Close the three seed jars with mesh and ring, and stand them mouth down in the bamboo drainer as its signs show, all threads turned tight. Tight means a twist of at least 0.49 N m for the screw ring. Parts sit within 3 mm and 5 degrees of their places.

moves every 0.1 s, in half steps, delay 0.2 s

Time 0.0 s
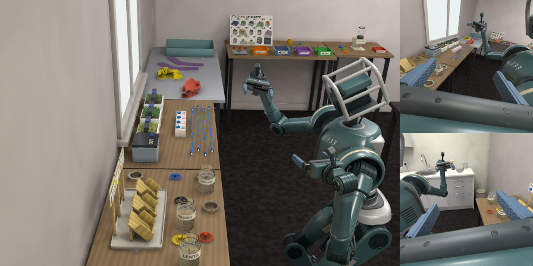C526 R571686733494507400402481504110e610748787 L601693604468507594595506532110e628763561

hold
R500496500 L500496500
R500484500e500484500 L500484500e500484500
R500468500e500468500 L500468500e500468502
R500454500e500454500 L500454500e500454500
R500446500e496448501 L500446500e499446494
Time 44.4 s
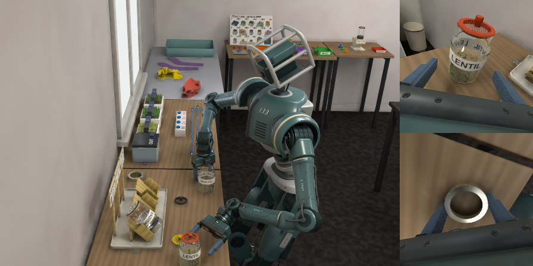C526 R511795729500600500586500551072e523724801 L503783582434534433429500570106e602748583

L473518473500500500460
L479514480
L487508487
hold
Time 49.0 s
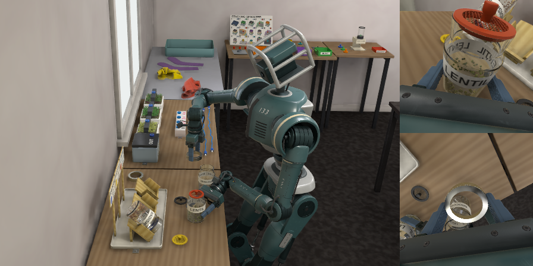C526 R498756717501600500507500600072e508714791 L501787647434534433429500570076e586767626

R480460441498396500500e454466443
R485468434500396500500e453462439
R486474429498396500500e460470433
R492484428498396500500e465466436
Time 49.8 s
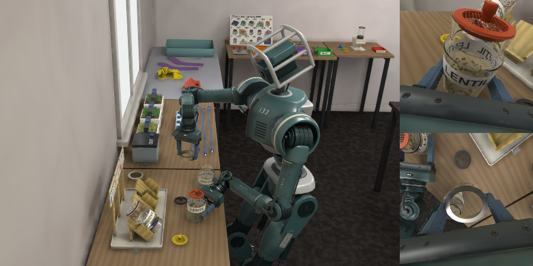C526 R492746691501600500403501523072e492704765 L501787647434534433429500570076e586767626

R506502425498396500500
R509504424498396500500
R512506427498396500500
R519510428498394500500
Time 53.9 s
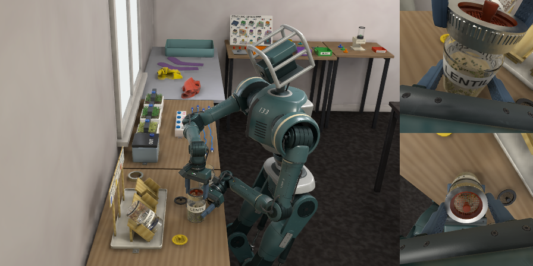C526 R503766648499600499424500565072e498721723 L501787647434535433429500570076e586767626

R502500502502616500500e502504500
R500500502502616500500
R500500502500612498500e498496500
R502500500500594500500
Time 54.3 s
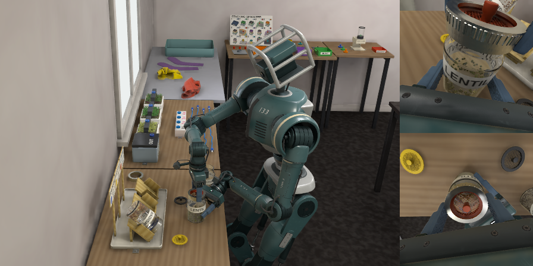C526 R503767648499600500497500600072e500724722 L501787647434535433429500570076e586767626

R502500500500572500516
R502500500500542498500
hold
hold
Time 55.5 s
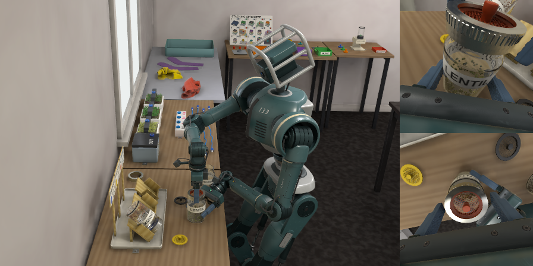C526 R503767648500600500481500598088e498720722 L501787646434534433429500570076e586767626

R500498500500392498500
R500498500498392498500
R500500500498392500500
R500500500498392500500
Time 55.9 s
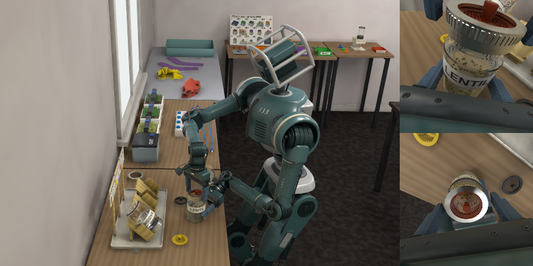C526 R503767648500600500418500557088e496715723 L501787646434535433429500570076e586767626

R502500500500390500500
R500498500500392500500
R500498500500392500500
R500500500500392500500
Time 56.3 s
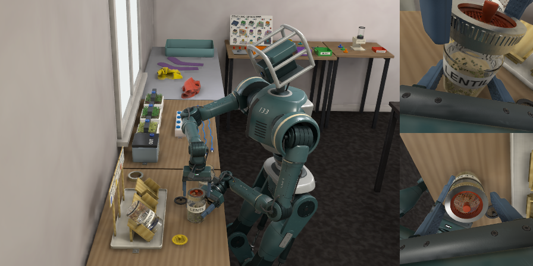C526 R503767648500600500401500483088e495711723 L501787646434535433429500570076e586767626

R500500500500392498500
R500500500500392498500
R498498500500392500500
R500498500500392500500
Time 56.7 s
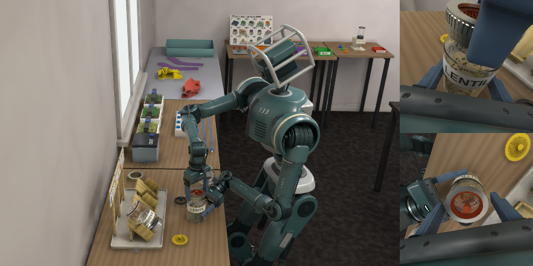C526 R503767648500600500442500419088e494708723 L501787646434535433429500570076e586767626

R500500500500396500500e498496502
R500500500500410500500
R500500500500432500500
R500498500500462500500
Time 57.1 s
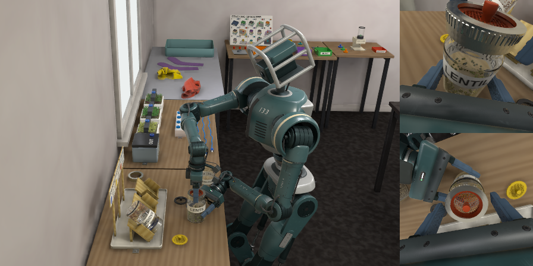C526 R503767648500600500511500401088e494706722 L501788647434535433429500570076e586767626

R502500500
hold
R500500500500500500474
hold
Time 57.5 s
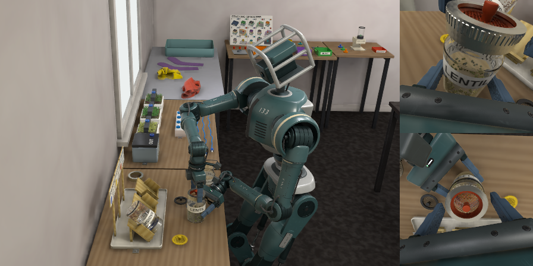C526 R503766648500600500527500404088e494706722 L501787646434535433429500570076e586767626

hold
hold
hold
hold
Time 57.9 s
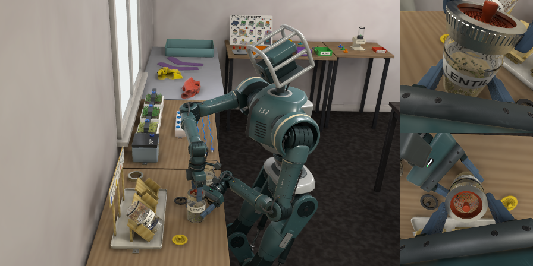C526 R503766648500600500527500404072e494706722 L501787647434534433429500570076e586767626

R500500500500504500500
R500500500500524500500
R500500500500550500500
R500500500500576500500
R500502500500596500500
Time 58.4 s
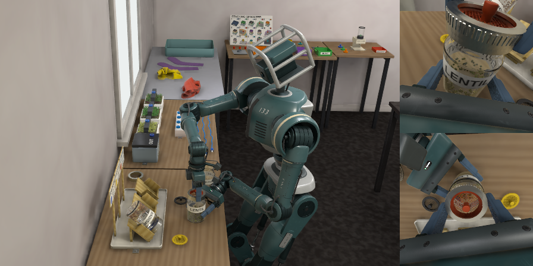C526 R503766648500600500504500400072e494706722 L501787647434534433429500570076e586767626

R500502502500606500500
R500502502500608500500
R500500500500610500500
R500500500502608500500
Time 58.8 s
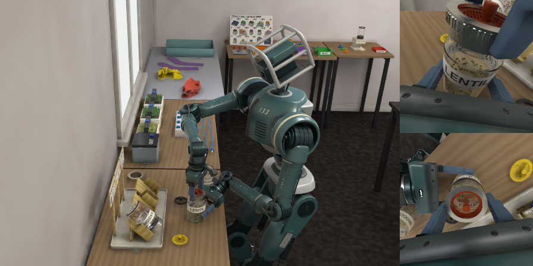C526 R503767648500600500442500419072e494708723 L501787647434534433429500570076e586767626

R500500500502608502500
R500502500500608502500
R500502502500608500500e506522499
R500502502502610500500
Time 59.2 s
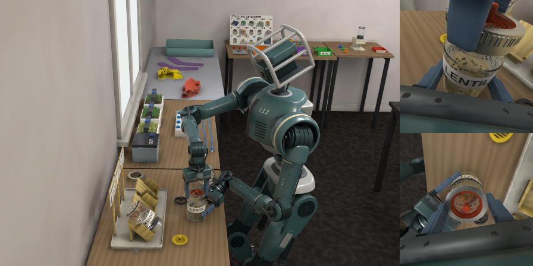C526 R503767648500600500402500482072e495711723 L501787647434535433429500570076e586767626

R500500502502610500500
R500500500502608502500
R502502500502608500500
R502502502502608500500
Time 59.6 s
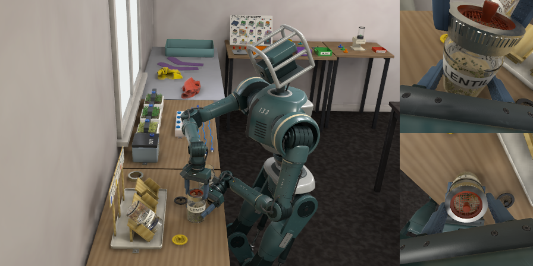C526 R503767648500600499418501557072e496715723 L501787647434535433429500570076e586767626

R502502502502608500500
R500502502502610500500e512526497
R500502500502608500500
R500502500502604500500
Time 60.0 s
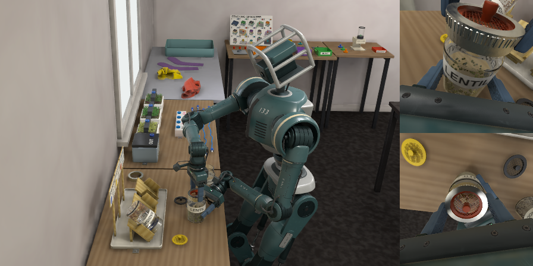C526 R503767648500600499481501598072e497719723 L501787647434535433429500570076e586767626

R502500500502590500500
R502500502502568500500
R502500502502538498500
hold
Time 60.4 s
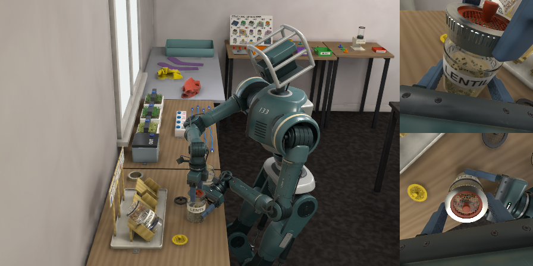C526 R503767648499600500542501591072e499723722 L501787647433535434430500571076e586767625

hold
R502500500500508498515
hold
hold
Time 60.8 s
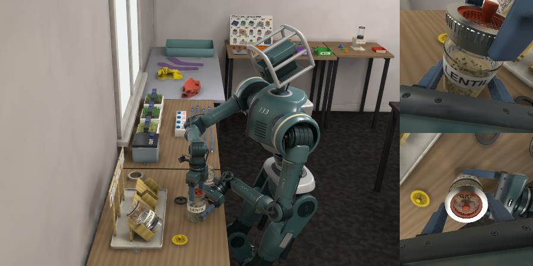C526 R503767648500600500545501589073e499723723 L501788647432535436431500573076e587767624

R500500500502506500500
R498496500
R497476503e490480500
R488456511500500500509e480462511
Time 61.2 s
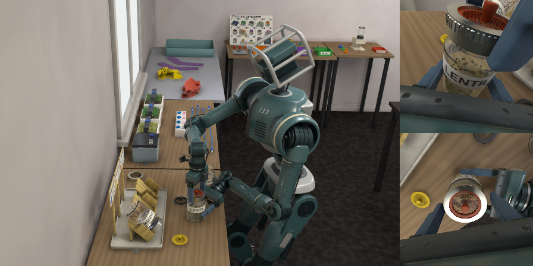C526 R503767648500600500549500587087e500723722 L501787646434534433428500570076e586767626

R463456537500494500500e473462537
R439468565500484500500
R422492583500468498500
R419510586500450498500 L500494502
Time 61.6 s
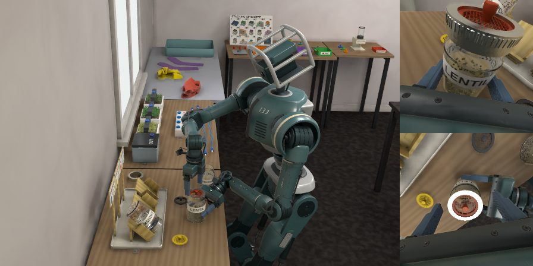C526 R496759655500600500544500590096e495717729 L501787646434535433429500570076e586767626

R420520584500432500500 L500474500
R424520581500418500500 L495448503500500502500
R427518578500412500500 L476420514508498508500
R429518576500412500500 L459408528518494516500
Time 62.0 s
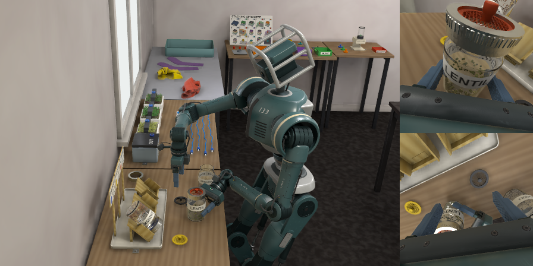C526 R480762673500600500500500600096e492714747 L500782647434534433429500570076e585767626

R429518576498410500500 L441424538541490536500e452494540
R429518576498410500500 L434452544561486552500e459492536
R429518576500410500500 L434468544573482559500e463492529
R429518576500410500500 L439472540577482560500e466490522
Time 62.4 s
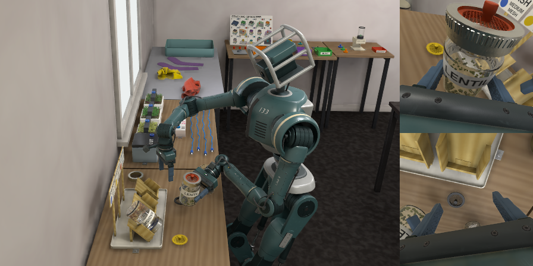C526 R465766689500600499441501581096e493711759 L489768654430537438428465560076e577766633

R429518576500410500500 L441476540581480558500e469490519
R428516574500412500500 L441474540584480555500e464486514
R429518576500410500500 L441474540586480552500e457482508
R429518576498410500500 L443474538587478548500e452478498
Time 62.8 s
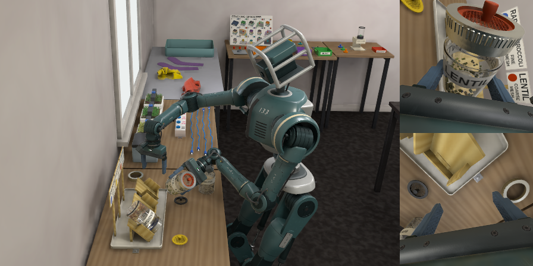C526 R450769704501600500405501530096e493709765 L477762662422539450448415514076e569763638

R429520576498410500500 L443474539588478544500e456478504
R430522573500410502500 L444472541589478541500e461480511
R441540565500410502500 L443474539591478539500e467482516
R450558552500412500500 L443476539594478534500e472482523
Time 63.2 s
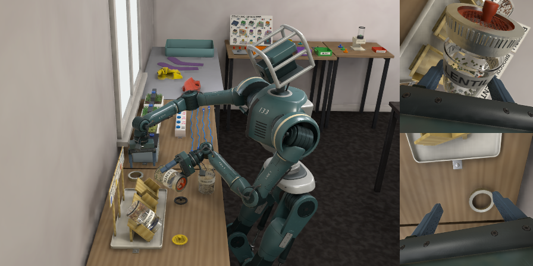C526 R435774720501600500406501467096e494708766 L465757671416541463480415452076e560759639

R470562531500430500500 L446494535595476530500e477484515
R487550513500450502500 L449512530592476526500e489492517
R498528502500472502500 L465524518574482520500e502500510
L481526508553488515500e503502493
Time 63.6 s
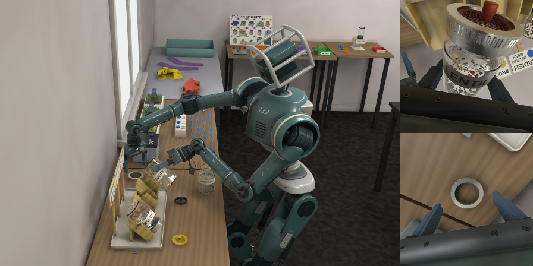C526 R428785728500600500433500426096e493712761 L453756678412542477506463407076e555756643

L494516501528494508500e499500486
L498508498
R500500500
hold
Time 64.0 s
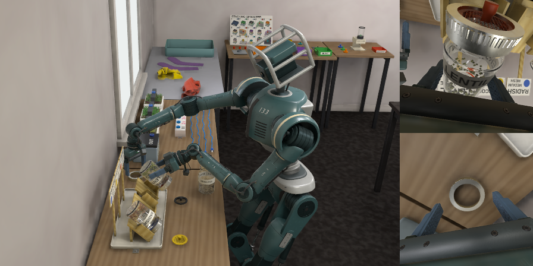C526 R428786728500600500437500422096e493713760 L450759679411541483513488402076e556756642

R500502500 L498500500
R500516498 L485516499
R501532496500502500500 L471530498
R502538498 L467538499498498498500
R500534500500500500466 L471534500
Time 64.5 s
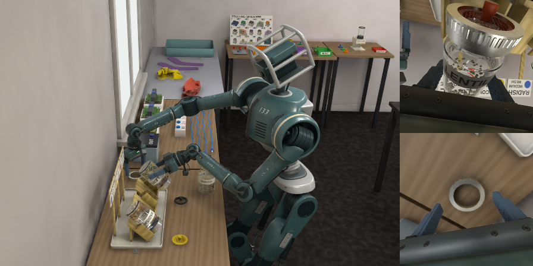C526 R428788727500600500437500423096e493714759 L448762679411541483513488402076e554755643

R500524500 L484528500
R500516500 L494520499
R500508498 L500512500
L502504500500500500520
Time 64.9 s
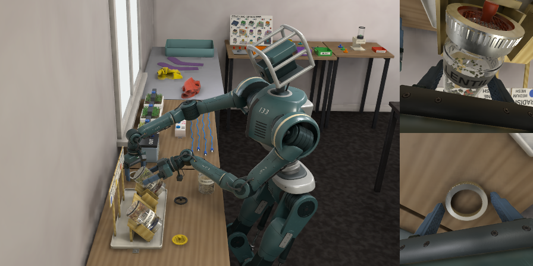C526 R428795727500600500436500423080e494717756 L443769679411542482514487402076e552753644

L502502500500500500500
hold
L500502500
hold
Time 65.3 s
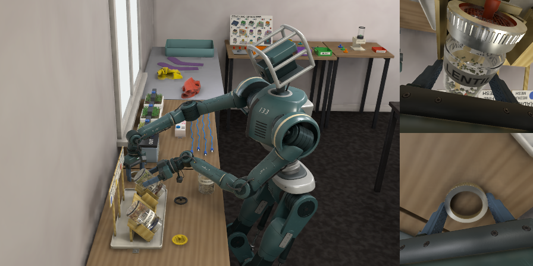C526 R428795727500600500436500423073e494717755 L443769679411541482514487402095e553754644

hold
L500500498500500500490
L499500494500500500470
hold
hold
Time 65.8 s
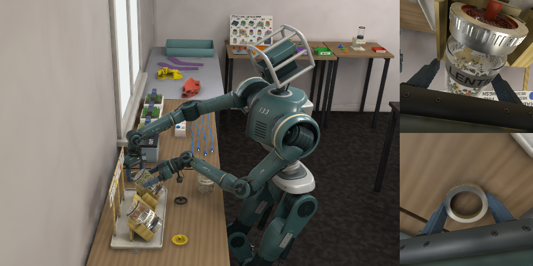C526 R428795727500600500436500423073e494717755 L443769679411541482514487402091e553754644

hold
hold
L500496502
L500494502
L501494504
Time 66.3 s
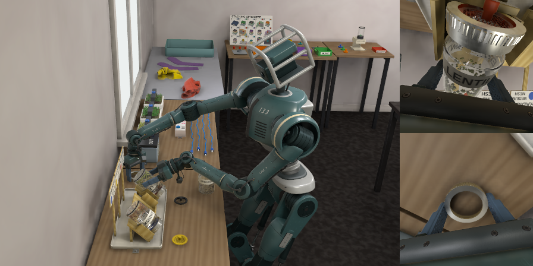C526 R428795727500600500436500423073e494717755 L443770678411542482514487402077e553754644

L499498504
hold
L500502502
hold
